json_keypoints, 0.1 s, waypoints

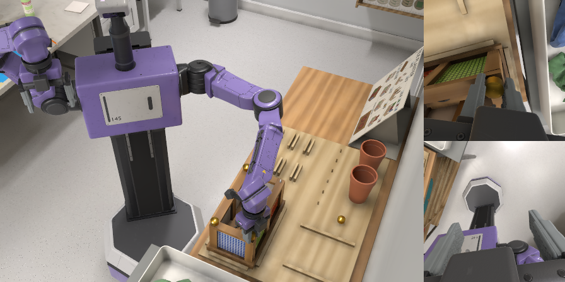R 373 -200 600, 0 0 -100, 0 -100 0, 94. L 609 296 171, 0 0 -100, 44 -90 0, 26. Base. Camera 1416 23 1454, -68 13 -72, 20 98 -1
{"right": {"points": [373.1, -200.6, 720.4, 373.2, -143.4, 600.5, 373.4, -257.4, 600.3]}, "left": {"points": [608.6, 296.1, 291.4, 618.9, 275.4, 171.4, 598.5, 317.1, 171.4]}, "base": [0.0, 0.0, 0.000]}

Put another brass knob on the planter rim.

{"right": {"points": [373.4, -200.2, 720.3, 373.5, -143.0, 600.4, 373.7, -257.0, 600.2]}, "left": {"points": [608.4, 296.5, 289.4, 604.1, 287.3, 169.4, 612.8, 305.8, 169.4]}}
